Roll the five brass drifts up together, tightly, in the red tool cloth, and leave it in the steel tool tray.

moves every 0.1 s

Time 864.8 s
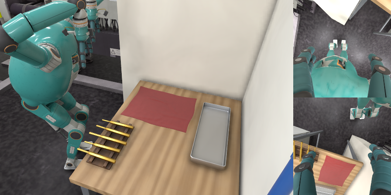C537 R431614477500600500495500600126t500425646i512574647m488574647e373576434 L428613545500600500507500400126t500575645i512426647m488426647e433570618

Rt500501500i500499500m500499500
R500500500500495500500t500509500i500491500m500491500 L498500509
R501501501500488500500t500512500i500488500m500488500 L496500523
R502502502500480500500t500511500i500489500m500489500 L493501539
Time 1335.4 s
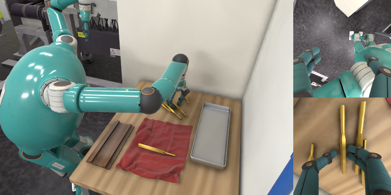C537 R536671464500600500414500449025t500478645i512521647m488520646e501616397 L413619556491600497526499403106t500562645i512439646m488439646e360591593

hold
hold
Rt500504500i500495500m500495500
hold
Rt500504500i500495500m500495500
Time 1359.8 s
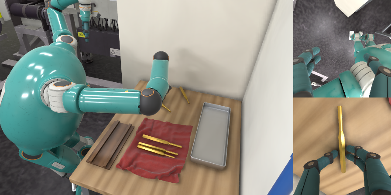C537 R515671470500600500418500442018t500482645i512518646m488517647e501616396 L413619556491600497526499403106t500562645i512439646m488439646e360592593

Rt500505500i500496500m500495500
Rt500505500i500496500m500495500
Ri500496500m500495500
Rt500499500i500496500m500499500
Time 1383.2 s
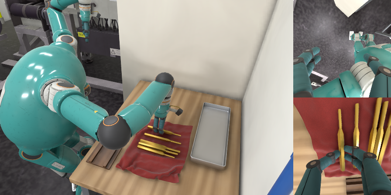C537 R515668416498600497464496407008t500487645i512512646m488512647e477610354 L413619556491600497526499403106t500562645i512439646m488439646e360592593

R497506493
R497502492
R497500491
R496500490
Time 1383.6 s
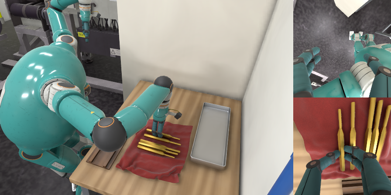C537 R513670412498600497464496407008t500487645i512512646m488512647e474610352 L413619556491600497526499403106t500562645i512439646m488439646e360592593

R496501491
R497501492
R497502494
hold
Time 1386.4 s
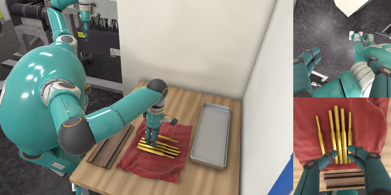C537 R506662393499600498464498407022t500480646i512520647m488520646e456601342 L413619556491600497526499403106t500562645i512439646m488439646e360592593

R484499452
R484499453501500499500e453486490
R484499455501500499500
R488502465501500500500
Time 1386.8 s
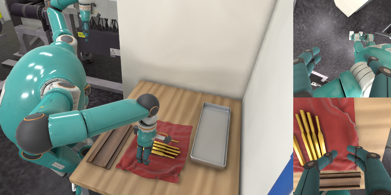C537 R499661373500600500464500407022t500480646i512519647m488519646e435594338 L413619556491600497526499403106t500562645i512439646m488439646e360591593

R492508478
R497507489500500500500
R499503496
hold
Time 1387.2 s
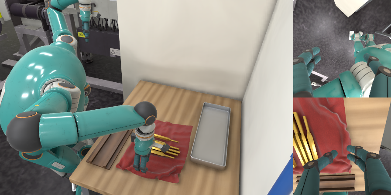C537 R498663368500600500464500407022t500480646i512519647m488519646e430593338 L413619556491600497526499403106t500562645i512439646m488439646e360591593

hold
R501507502t500499500i500501500m500501500
R502515503t500497500i500503500m500503500
R502516502
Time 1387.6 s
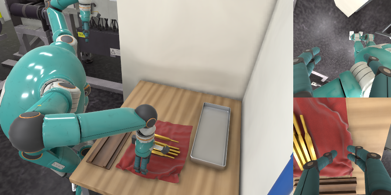C537 R498667369500600500464500407024t500479646i512520647m488520647e432593338 L413619556491600497526499403106t500562645i512439646m488439646e360591593

R501513501m500502500
R500509500
R500506500
R500504500
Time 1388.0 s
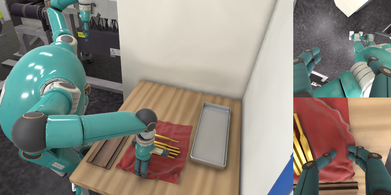C537 R498671369500600500464500407028t500478646i512522647m488522647e433593338 L413619556491600497526499403106t500562645i512439646m488439646e360591593

hold
Rt500499500
hold
Rt500505500i500496500m500496500
R501502501i500495500m500495500
R501502502t500505500
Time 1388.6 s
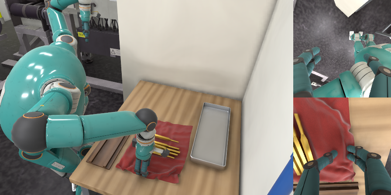C537 R499671370500600500464500407021t500481646i512519646m488519646e433593338 L413619556491600497526499403106t500562645i512439646m488439646e360591593

R501503502t500505500i500495500m500495500
R501503502t500505500i500495500m500495500
R501502502t500505500
R501502502t500505500i500496500m500496500
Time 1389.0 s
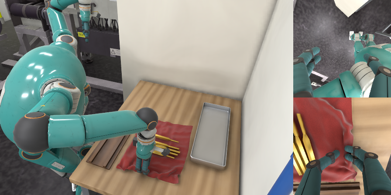C537 R499671371500600500464500407011t500486645i512514646m488514646e434594338 L413619556491600497526499403106t500562645i512439646m488439646e360591593

R501503503t500505500i500496500m500496500
Rt500504500i500496500m500496500
R501502502t500504500i500496500m500496500
R501503502t500504500i500495500m500495500
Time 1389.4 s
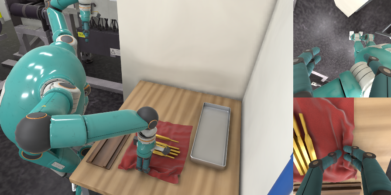C537 R499671372500600500464500407004t500490645i512511647m488511646e435594338 L413619556491600497526499403106t500562645i512439646m488439646e360591593

Rt500504500i500495500
Rt500504500i500496500m500496500
Rt500504500i500495500m500496500
R500503500t500505500i500495500m500495500
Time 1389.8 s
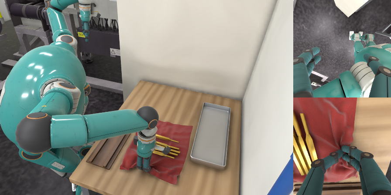C537 R500671372500600500464500407000t500494646i512507647m488507647e435594338 L413619556491600497526499403106t500562645i512439646m488439646e360591593

Rt500499500i500495500m500495500
Ri500499500m500494500
R500503500t500507497i500495498m500495498
R500502501t500517492i500488494m500489494
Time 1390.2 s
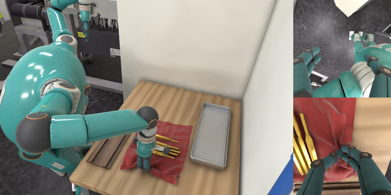C537 R500671372500600500464500407000t500493646i512505647m488504647e435594338 L413619556491600497526499403106t500562645i512439646m488439646e360591593

R499500500t500525486i500482490m500484490
R498496496t500526484i500481489m500482489
R496493492t500524485i500481490m500483491
R494495488
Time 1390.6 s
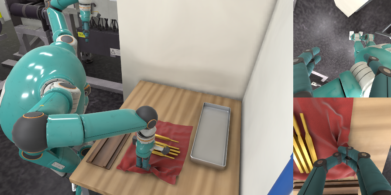C537 R498669370500600500464500407000t500503642i512497643m488496642e433593338 L413619556491600497526499403106t500562645i512439646m488439646e360591593

R493498484t500515490i500489494m500491495
R493500482
R493500482
R492500483
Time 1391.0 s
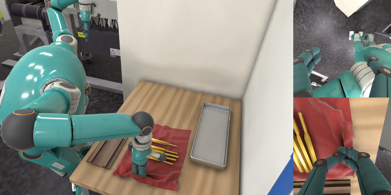C537 R495669363500600500464500407000t500503642i512497643m488496642e427591338 L413619556491600497526499403106t500562645i512439646m488439646e360591593

R492500483
R493500484
R494500486
R496500491
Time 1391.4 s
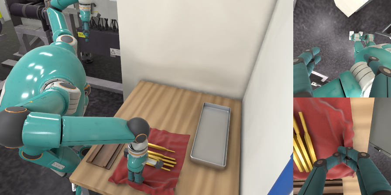C537 R493669356500600500464500407000t500503642i512497643m488496642e423590339 L413619556491600497526499403106t500562645i512439646m488439646e360591593

hold
hold
hold
hold
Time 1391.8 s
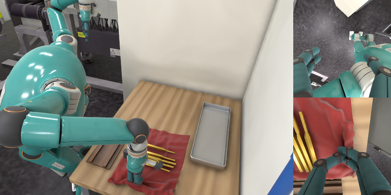C537 R492669356500600500464500407000t500503642i512497643m488496642e422590339 L413619556491600497526499403106t500562645i512439646m488439646e360591593

hold
hold
hold
hold
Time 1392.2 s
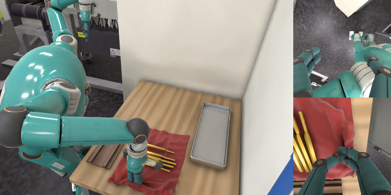C537 R492669356500600500464500407000t500503642i512497643m488496642e422590339 L413619556491600497526499403106t500562645i512439646m488439646e360591593

hold
hold
hold
hold
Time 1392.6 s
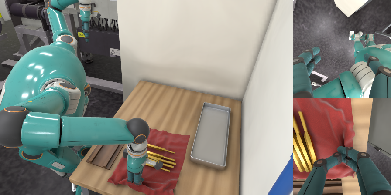C537 R492669356500600500464500407000t500503642i512497643m488496642e422590339 L413619556491600497526499403106t500562645i512439646m488439646e360591593

hold
hold
hold
hold
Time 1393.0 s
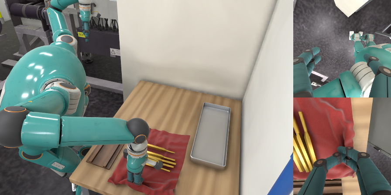C537 R492669356500600500464500407000t500503642i512497643m488496642e422590339 L413619556491600497526499403106t500562645i512439646m488439646e360591593

hold
hold
hold
hold
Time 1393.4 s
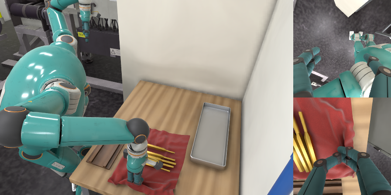C537 R492669356500600500464500407000t500503642i512497643m488496642e422590339 L413619556491600497526499403106t500562645i512439646m488439646e360591593

hold
hold
hold
hold
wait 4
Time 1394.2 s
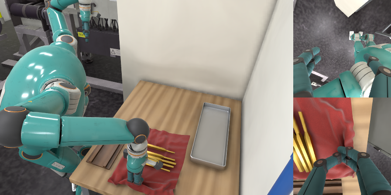C537 R492669356500600500464500407000t500503642i512497643m488496642e422590339 L413619556491600497526499403106t500562645i512439646m488439646e360591593

hold
hold
hold
hold
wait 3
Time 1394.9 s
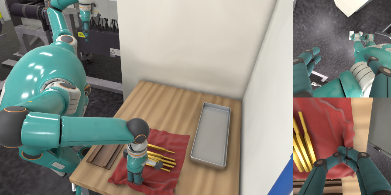C537 R492669356500600500464500407000t500503642i512497643m488496642e422590339 L413619556491600497526499403106t500562645i512439646m488439646e360591593

R503492504
R506485511
R509483519e510505498
R511486526i500489494e516507498
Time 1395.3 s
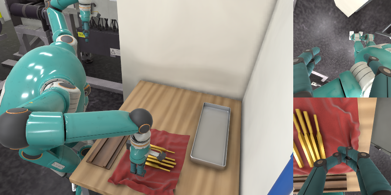C537 R495664361500600500464500407000t500503642i512497643m488496642e424591338 L413619556491600497526499403106t500562645i512439646m488439646e360591593

R513489529e521507499
R513492530
R513493531t500499500i500501501m500502502
R513495530t500497501i500503502m500505503
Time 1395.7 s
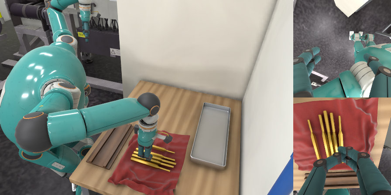C537 R501659376500600500464500407000t500502642i512498644m488497643e435594338 L413619556491600497526499403106t500562645i512439646m488439646e360592593

R512497528t500495502i500505503m500507504
R511499527t500494502i500506502m500508503
R510502524t500493502i500506502m500508503
R510504523i500507502
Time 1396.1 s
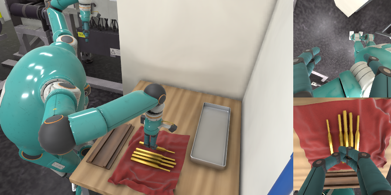C537 R506659387500600500464500407000t500500642i512499644m488498643e446597340 L413619556491600497526499403106t500562645i512439646m488439646e360592593

R509504522t500494501i500506502
R508505521t500495501
R509505521
R508505520t500494502
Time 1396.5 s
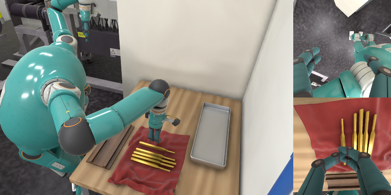C537 R510662397500600500464500407000t500500641i512499644m488497643e456602342 L413619556491600497526499403106t500562645i512439646m488439646e360592593

R507507517i500507503
R506509513m500509504
R504511510t500494501i500508503
R502512506t500493501m500510504
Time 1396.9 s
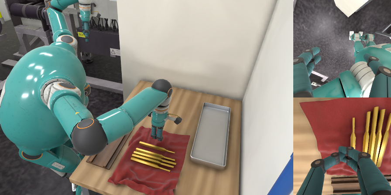C537 R512666402500600500464500407000t500500641i512499644m488497643e463605345 L413619556491600497526499403106t500562645i512439646m488439646e360592593

R501511502
R500510499t500493502i500509504m500511505
R498507494t500493502m500511505
R496504490
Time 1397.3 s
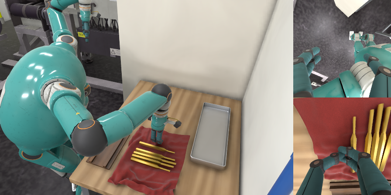C537 R512669401500600500464500407000t500499640i512499643m488497642e462606345 L413619556491600497526499403106t500562645i512439646m488439646e360592593

R495501490
R496500491
R498500494
hold
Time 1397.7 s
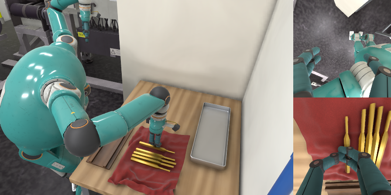C537 R510670397500600500464500407000t500499640i512499643m488497642e459604343 L413619556491600497526499403106t500562645i512439646m488439646e360592593

hold
hold
R500492501t500491503i500511505m500513506
R500484501t500481504i500521505m500523506
R498480495t500471504i500525505m500533507
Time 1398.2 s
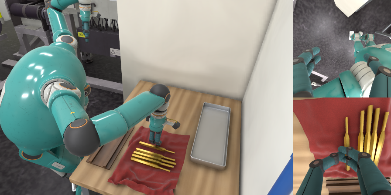C537 R510666398500600500464500407000t500497640i512502645m488497642e458603343 L413619556491600497526499403106t500562645i512439646m488439646e360592593

R494482485t500469504i500529504m500531506
R488488472t500482501i500519500m500521501
R484495463i500510499m500509499
R483498459t500499500m500504499e460485492
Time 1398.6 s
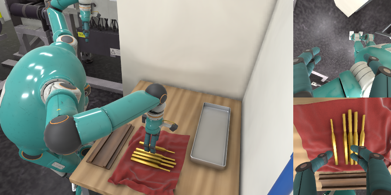C537 R505661386500600500464500407044t500468644i512529648m488529648e447597340 L413619556491600497526499403106t500562645i512439646m488439646e360592593

R483498458t500501501i500500499m500500499e461488494
R483498458t500502501
R483499458t500502501i500499500m500499500
R484499461i500499500m500499500
